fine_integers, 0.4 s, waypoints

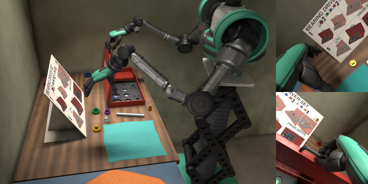R 576 -236 265, 28 7 -96, 93 23 28, 0, tips 15 45 123, 23 58 125, 6 57 124, -10 42 56, -22 42 51. L 546 244 260, 0 0 -100, -100 0 0, 96, tips 15 12 123, 21 -106 124, 4 -106 125, -13 -107 122, -28 -104 102. Base. Camera 359 1146 810, 3 -86 -51, -100 -6 3
57607,-23612,26454,18106,23210,3342,0,1539,4517,12319,2329,5751,12486,555,5728,12438,-999,4200,5622,-2192,4204,5073,54614,24387,25971,22199,-22201,-12,9600,1502,1198,12309,2112,-10566,12424,402,-10619,12530,-1256,-10691,12154,-2815,-10436,10223,0,0,0

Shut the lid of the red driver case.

47736,-26173,22454,17501,22562,4697,0,1672,5838,11765,2193,4958,12205,539,5297,12232,-1043,4145,5692,-2159,4205,5058,54505,24362,26044,22215,-22208,5,9600,1499,1197,12309,2112,-10566,12424,402,-10619,12530,-1257,-10691,12154,-2816,-10436,10223,15,59,-2
